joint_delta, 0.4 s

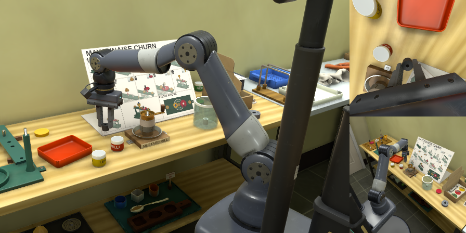R joints -14 45 55 0 80 -104, 606 136 70, -1 0 -100, 89 46 -1, 26. Torso joints 411. Camera -327 809 625, 61 -67 -42, -72 -69 5

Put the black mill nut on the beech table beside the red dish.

R481550476503473634491
